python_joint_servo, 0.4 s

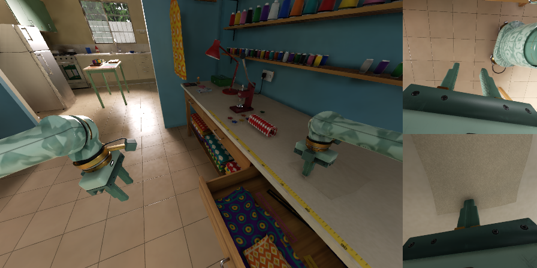R joints 98 72 -91 87 124 -111 125, 491 -489 155, -14 -5 -99, -94 -29 15, 0. L joints 99 49 -80 115 126 -103 8, 486 165 226, 1 -21 -98, -100 0 -1, 44. Torso joints 197. Base. Head -10 35. Camera 217 -15 588, 81 -14 -57, -17 -98 0
right.servo_j([1.719, 1.252, -1.593, 1.525, 2.160, -1.936, 2.175])
right.gripper.move(0.000)
left.servo_j([1.724, 0.853, -1.388, 2.003, 2.192, -1.801, 0.136])
left.gripper.move(0.044)
torso.move(0.197)
base.move(0.000, 0.000, 0.000)
head.move(-0.174, 0.612)

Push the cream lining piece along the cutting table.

right.servo_j([1.718, 1.208, -1.599, 1.573, 2.167, -1.926, 2.267])
left.servo_j([1.724, 0.851, -1.388, 2.001, 2.192, -1.801, 0.136])
head.move(-0.176, 0.612)
